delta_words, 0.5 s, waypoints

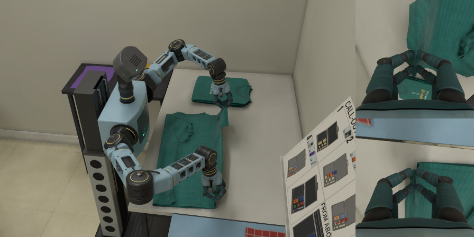R 128 1201 1031, 20 98 -4, -98 21 7, 3, tips 19 -10 129, 19 9 129, -19 8 129, -19 -8 129. L 205 1084 1512, 20 98 -3, -98 20 7, 0, tips 19 8 128, 19 -8 129, -19 -8 129, -19 8 128. Base. Camera 1270, -2 61 79, 100 3 0

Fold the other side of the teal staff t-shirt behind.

R right 10 down 1 close 3t500522487i500469479m500468478r500531479 L up 1 away 1 tipaway 0 close 1t500479488i500531478m500531478r500469479 B492499500
